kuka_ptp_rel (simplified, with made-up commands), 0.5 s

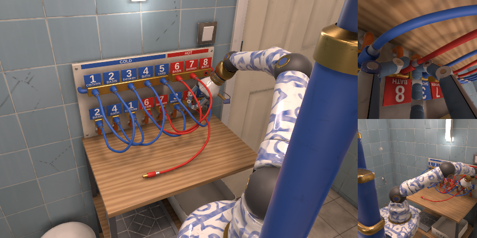R joints 56 59 47 69 -7 55 -126, 647 -207 92, 37 41 -83, -24 91 34, 6, tips 0 -23 144, 3 2 145, -6 3 148. Torso joints 462. Base. Camera -172 389 675, 70 -46 -54, -52 -85 4

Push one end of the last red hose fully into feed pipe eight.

PTP_REL {A1 0.24, A2 -0.21, A3 0.05, A4 0.57, A5 0.07, A6 -0.28, A7 -0.04}
GRIP(23.7)
SET_thumb({thumb_x 0.0, thumb_y -47.9, thumb_z 21.9})
SET_index({index_x 36.0, index_y 20.7, index_z 46.3})
SET_middle({middle_x -35.9, middle_y 21.1, middle_z 47.2})
SET_base({forward -0.4, left 0.1, turn_left -0.02})
